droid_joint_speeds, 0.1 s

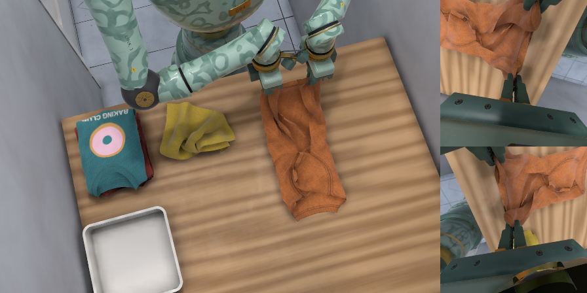R joints 37 15 -80 108 66 -119 49, 300 -4 152, 20 1 -98, 94 -28 18, 5. L joints 18 25 -51 113 61 -117 -11, 334 111 144, 17 -5 -99, -95 27 -17, 5. Torso joints 507. Base. Camera 630 -333 1302, -22 12 -97, 52 86 -1

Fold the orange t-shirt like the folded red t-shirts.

[0.05, 0.01, 0.05, 0.02, 0.10, -0.06, 0.00, 0.97, 0.04, -0.01, 0.02, 0.04, 0.06, -0.09, 0.06, 0.96, 0.000, 0.000, 0.000, 0.00]
